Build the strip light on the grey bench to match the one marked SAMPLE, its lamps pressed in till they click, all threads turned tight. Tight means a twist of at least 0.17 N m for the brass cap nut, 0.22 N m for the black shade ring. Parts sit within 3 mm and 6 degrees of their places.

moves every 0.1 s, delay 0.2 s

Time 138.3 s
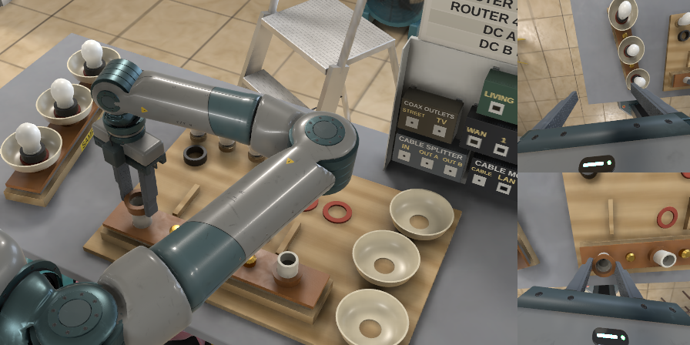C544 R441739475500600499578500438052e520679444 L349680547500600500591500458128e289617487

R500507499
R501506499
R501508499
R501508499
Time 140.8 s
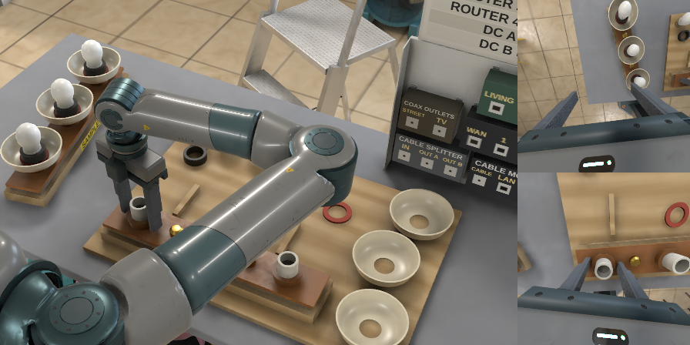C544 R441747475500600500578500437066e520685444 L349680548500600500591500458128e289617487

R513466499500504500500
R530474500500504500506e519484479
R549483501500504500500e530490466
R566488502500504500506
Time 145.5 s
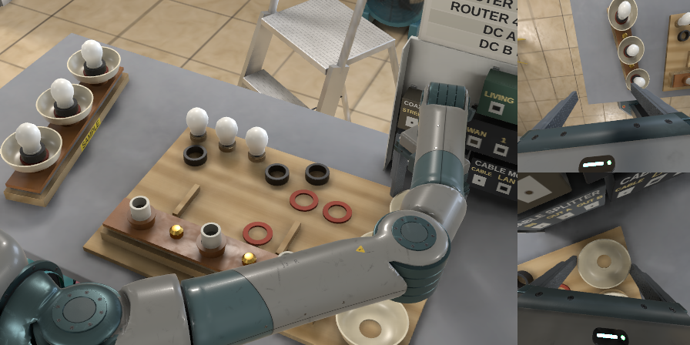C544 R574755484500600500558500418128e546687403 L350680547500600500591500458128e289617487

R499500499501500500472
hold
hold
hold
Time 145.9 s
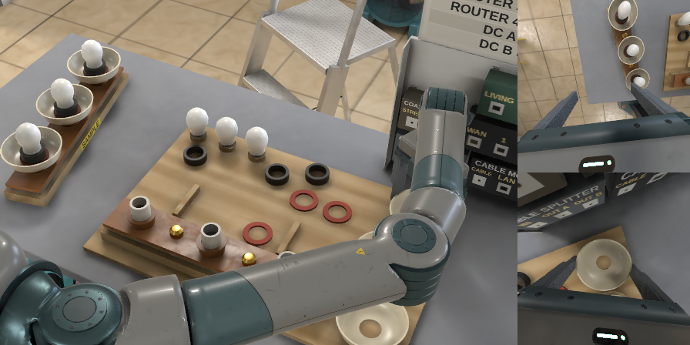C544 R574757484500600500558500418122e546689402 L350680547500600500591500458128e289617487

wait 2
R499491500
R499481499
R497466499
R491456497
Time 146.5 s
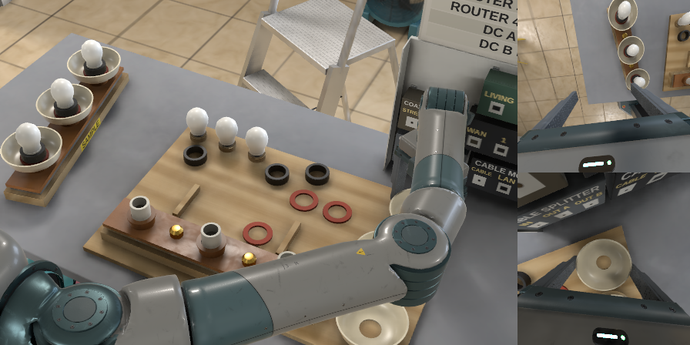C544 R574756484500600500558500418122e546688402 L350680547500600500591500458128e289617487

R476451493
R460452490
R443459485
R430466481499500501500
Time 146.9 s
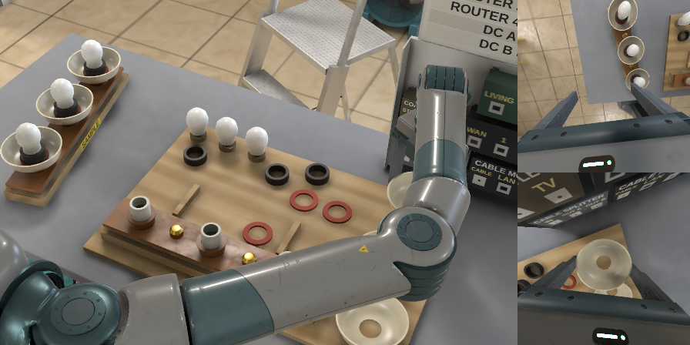C544 R570743483501600501557500418122e547683401 L350680547500600500591500458128e289617487

R421474479
R416480478e503493487
R415485477e501492494
R414489477
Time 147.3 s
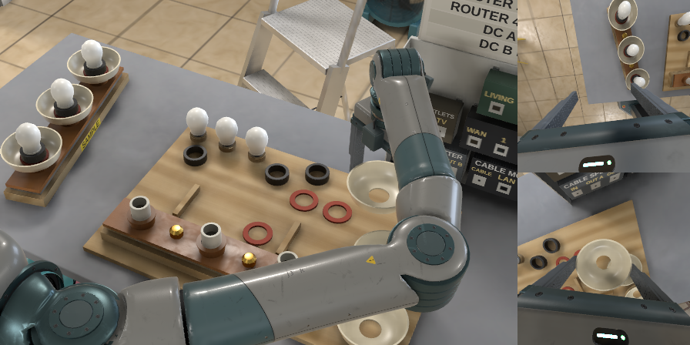C544 R548732477501600501557500418122e549680393 L350680547500600500591500458128e289617487

R413493476
R413496477
R413498477
R413501477
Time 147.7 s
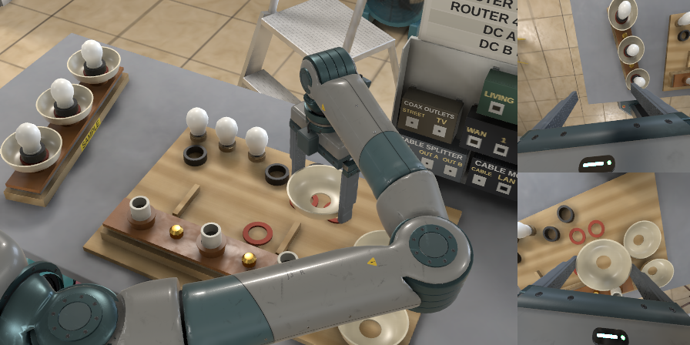C544 R520729470501600501557500418122e549677391 L350680547500600500591500458128e289617487

R415504477e491496531
R419506478
R432507481
R446507485
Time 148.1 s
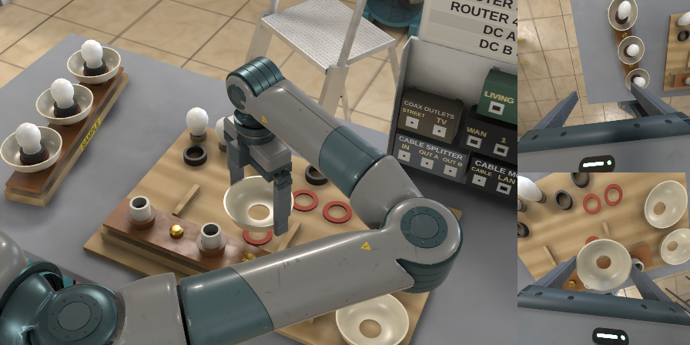C544 R493729463501600501557500418122e548677398 L350680547500600500591500458128e289617487

R464506490
R478504494
hold
hold
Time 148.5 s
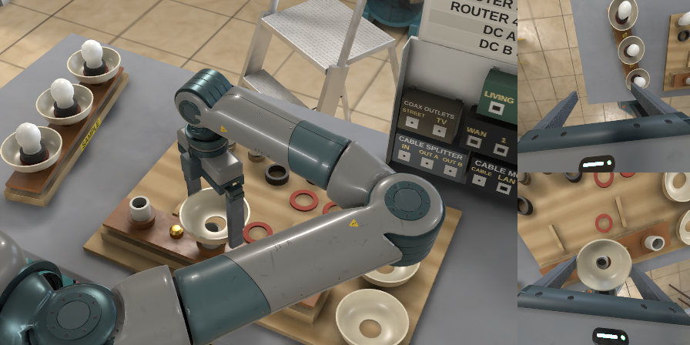C544 R476732459501600500557500418122e544676408 L350680547500600500591500458128e289617487

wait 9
R500499498
hold
hold
R501500499
hold
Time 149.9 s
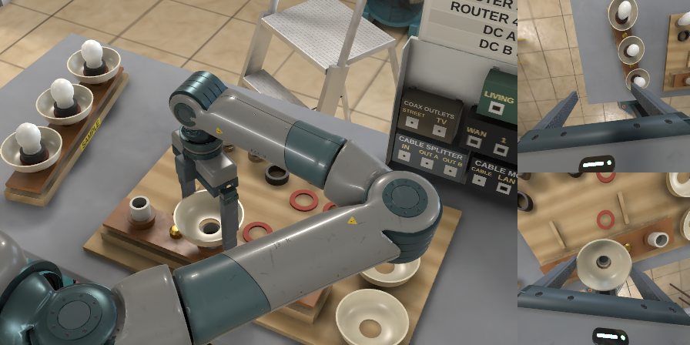C544 R475732459500600500557500418122e543676410 L350680547500600500591500458128e289617487

R501502499
R501504499
R500506499
R500506499
R500506499
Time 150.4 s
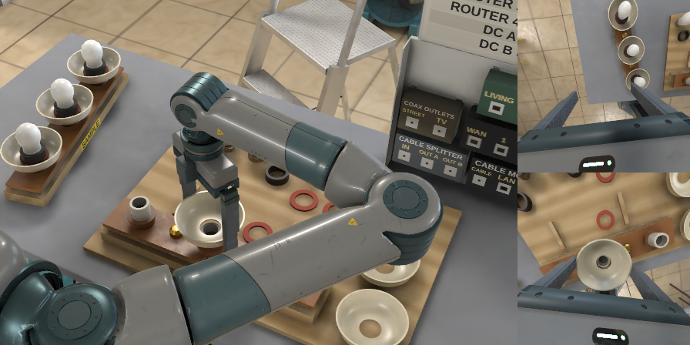C544 R475733459500600500557500418122e543677410 L350680547500600500591500458128e289617487

R500506499
R500506499
R499506499
R499506499
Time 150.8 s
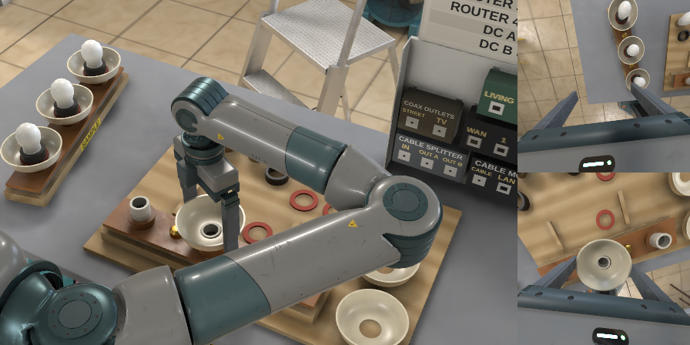C544 R475735459500600500557500418122e543678410 L350680547500600500591500458128e289617487

R499507499
R500507499
R500507499
R500506499
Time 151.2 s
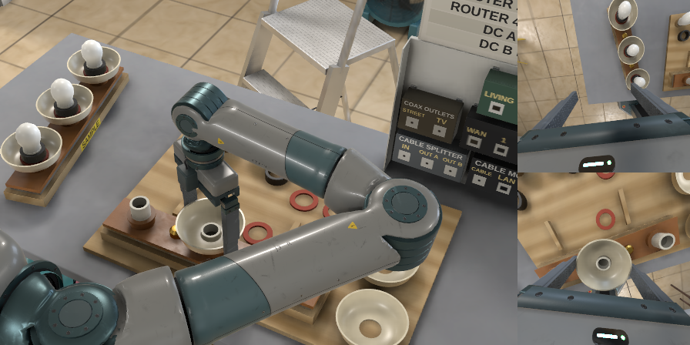C544 R475738459500600500557500418122e544680410 L350680547500600500591500458128e289617487

R500506499
R500505498
hold
hold
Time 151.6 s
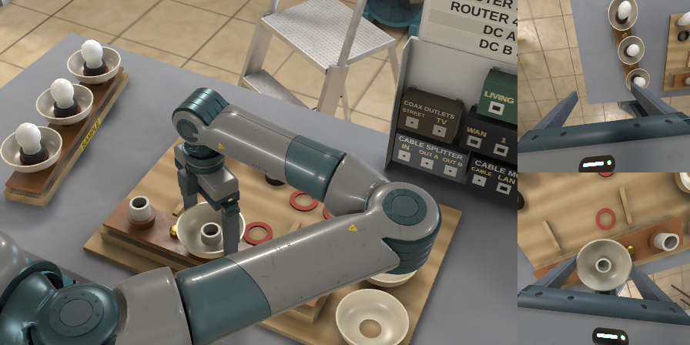C544 R475740459500600500557500418122e544681410 L350680547500600500591500458128e289617487

hold
hold
R500500499500500500510
hold
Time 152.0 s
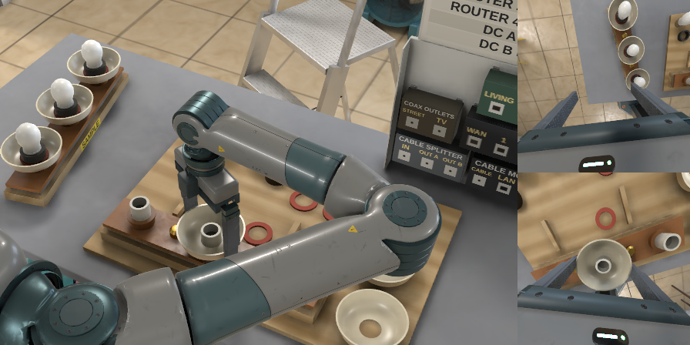C544 R475741459500600500557500418122e544682409 L350680547500600500591500458128e289617487

hold
R500499499
R500495499500499500500
R500487499500498500500
R500476499500496500500e499485501
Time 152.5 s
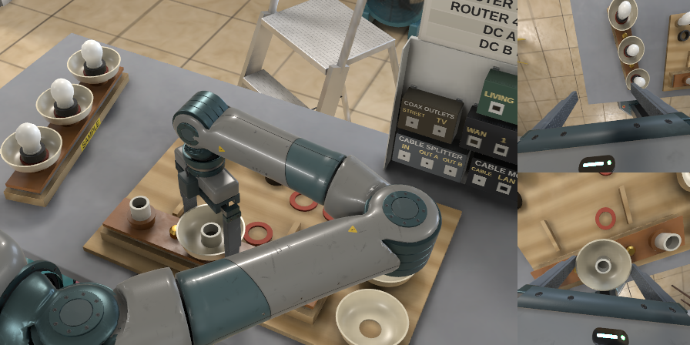C544 R475741459500600500557500418128e544682409 L350680547500600500591500458128e289617487

R500466499500494500500e499477500
R506465496501493500500e501478493
R516471490500493500500
R533480481500493500500
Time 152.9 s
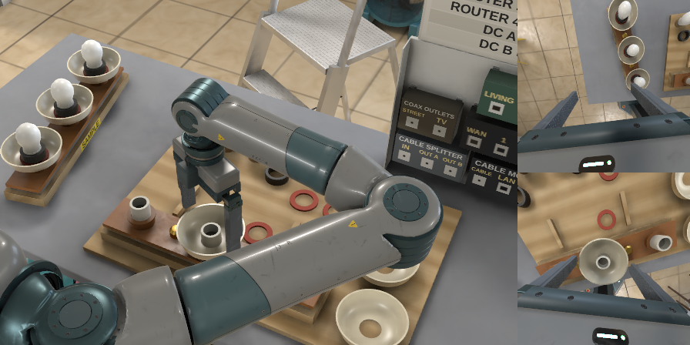C544 R475734459500600500561500421128e544678410 L350680547500600500591500458128e289617487

R551488472500493500500
R565494465500493500500
R573499460500493500500e518509415
R575503458500493500500
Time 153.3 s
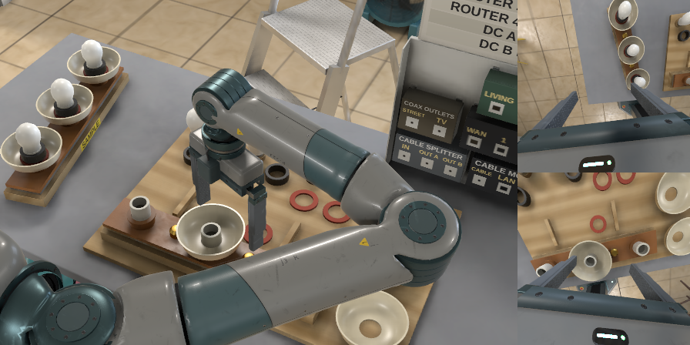C544 R486727453500600500568500426128e547675399 L350680548500600500591500458128e289617487

R576507458500493499500
R575511458500493499500
R576515459500493499500
R573520459499493499500
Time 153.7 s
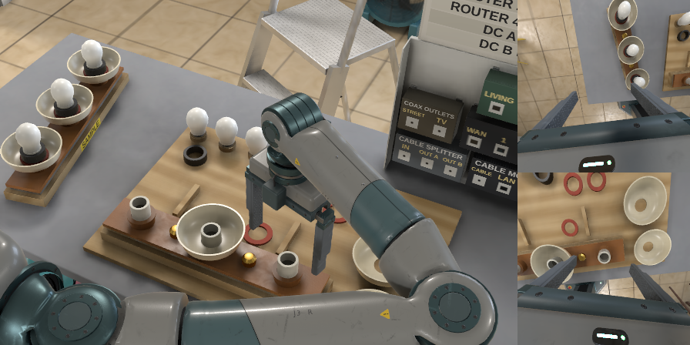C544 R511729440499600501573501432128e552678371 L350680547500600500591500458128e289617487

R570526461499493499500
R559529467500493499500
R544531476500494499500
R527527485500495498500
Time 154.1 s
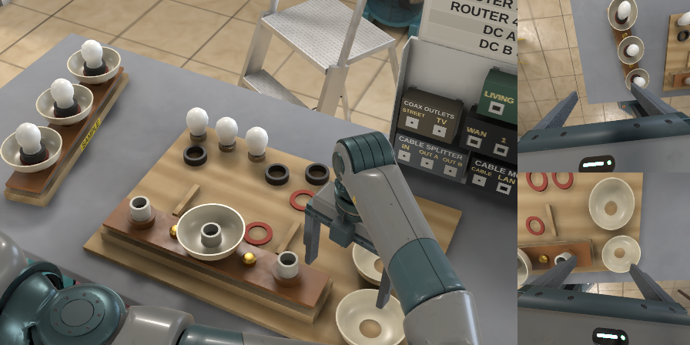C544 R532734429499600500578501437128e550682347 L350680547500600500591500458128e289617487

R514520492
R505511497
hold
hold
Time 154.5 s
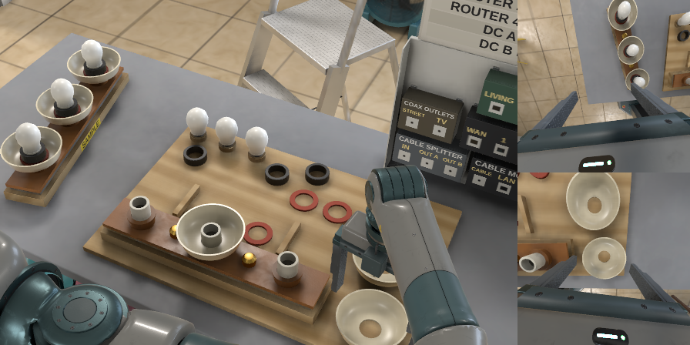C544 R544744423499600500582501443128e548684338 L350680547500600500591500458128e289617487

hold
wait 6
R498499500
hold
hold
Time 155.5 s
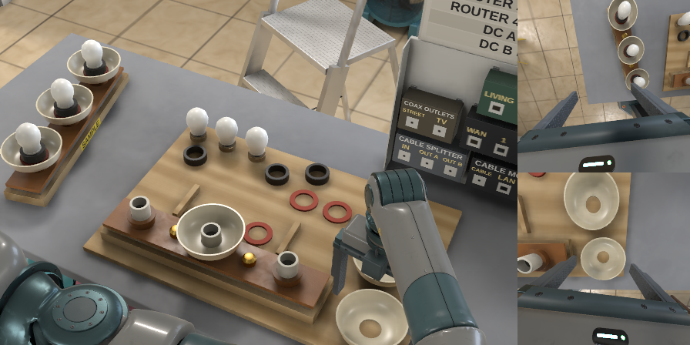C544 R544745422500600500582500443128e548684337 L350680547500600500591500458128e289617487

hold
R499504500
R498510500
R498520500
R498526499
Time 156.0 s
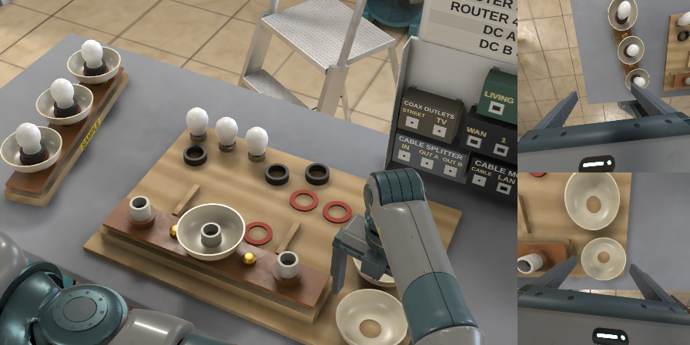C544 R544745423500600500582500443128e548684338 L350680547500600500591500458128e289617487

R499526499
R499521499
R500514499
R499508499
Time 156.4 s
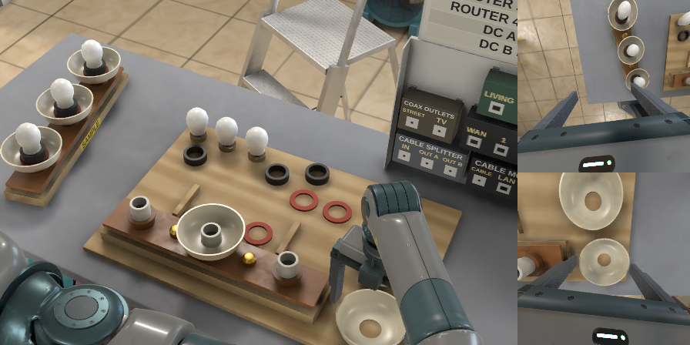C544 R544753423500600500582500443128e548685338 L350680547500600500591500458128e289617487

hold
R499500499500500500472
hold
hold
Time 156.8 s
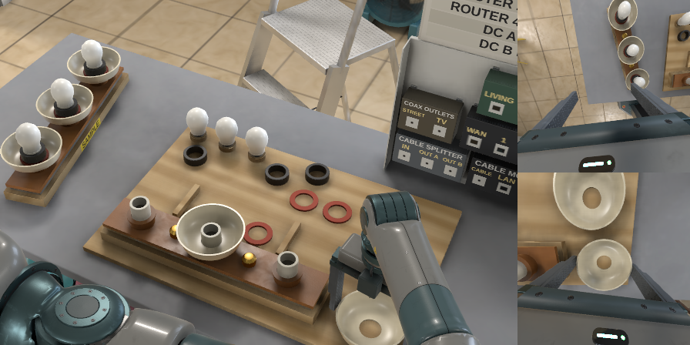C544 R544757423500600500582500443128e548686338 L350680547500600500591500458128e289617487

hold
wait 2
R499492500
R498482500
R495465502
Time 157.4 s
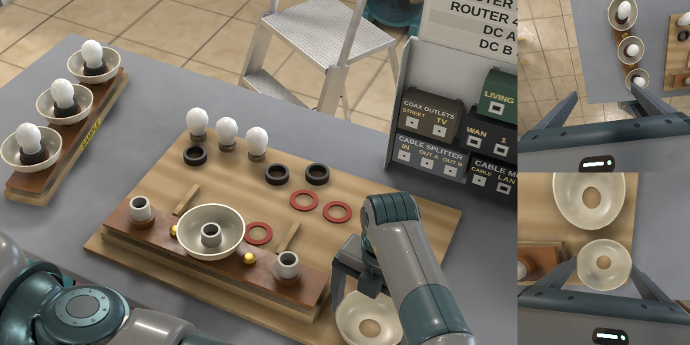C544 R544757423500600500582500443120e548686338 L350680547500600500591500458128e289617487

R489451505
R479443511e505490519 Le503500502
R467443517e507488530
R454451525
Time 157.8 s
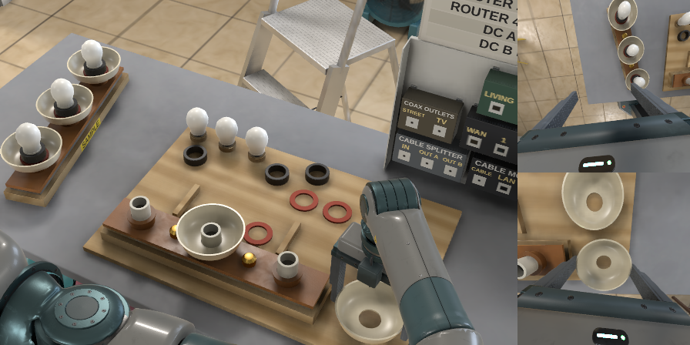C544 R543750423500600500582500443120e548684338 L350680547500600500591500458128e289617487

R443463530
R438478533
R438491532
R447501527
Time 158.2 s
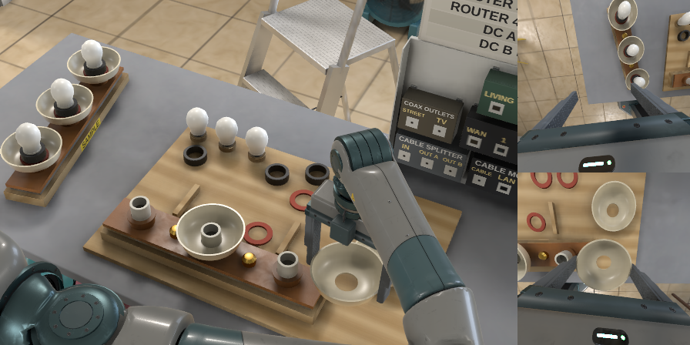C544 R530732431500600500582500442120e551681350 L350680547500600500591500458128e289617487

R458506520
R473507513
R485505507
hold
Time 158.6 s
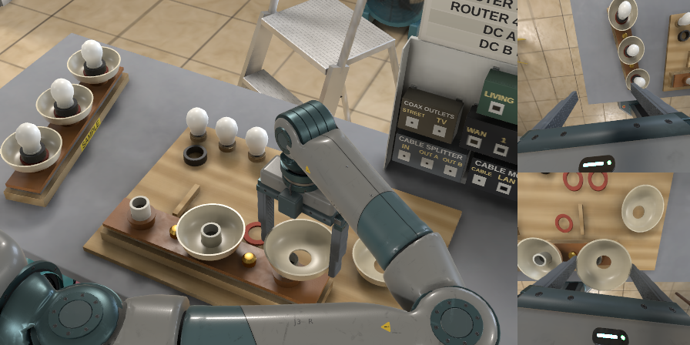C544 R512731440501600500582499443120e552680368 L350680548500600500591500458128e289616487

hold
hold
R499499499
hold
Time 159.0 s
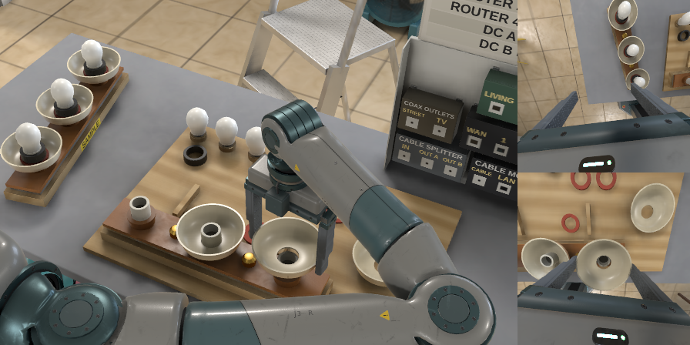C544 R508732442500600500582500443120e552681371 L350680547500600500591500458128e289617487

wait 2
R500499500
R500500500
R500502501e500497501
R500504500e500499501
R500505500
R499506499
R499507499
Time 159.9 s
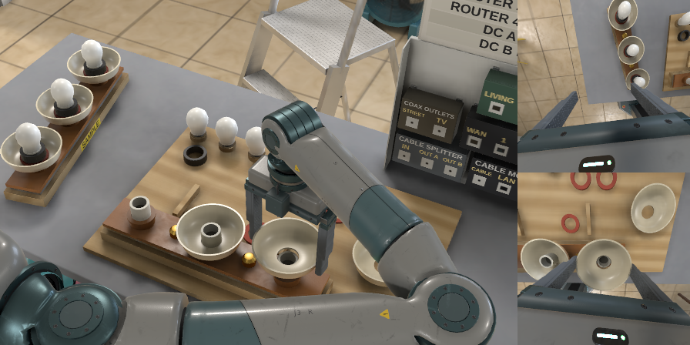C544 R509733443500600500582500443120e552680371 L350680547500600500591500458128e289617487

R500506499
R500506499
R499506499
R499507499
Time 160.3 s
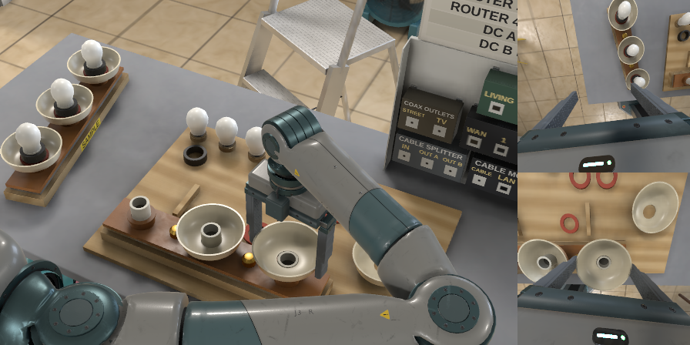C544 R509735443500600500582500443120e552681371 L350680547500600500591500458128e289616487

R499507499
R500506499
R500506499
R499506499
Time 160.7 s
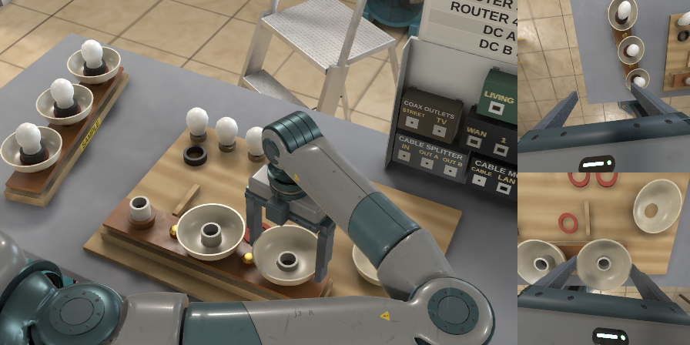C544 R509738443500600500582500443120e552682371 L350680547500600500591500458128e289616487

R499506499
R499505499
hold
hold
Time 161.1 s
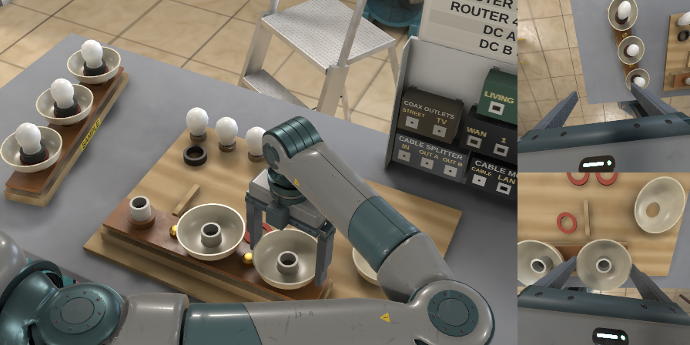C544 R509740443500600500582500443120e552683370 L350680547500600500591500458128e289616487

hold
hold
R499499499500500500510
hold
hold
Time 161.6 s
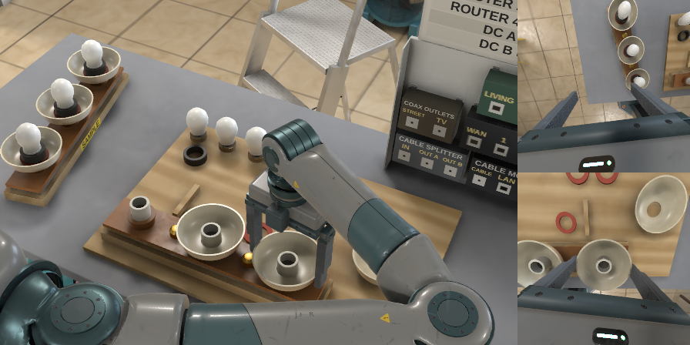C544 R509741443500600500582500443120e552684370 L350680547500600500591500458128e289616487

hold
R500495500
R500488500
R500477500
R500467499500501500500
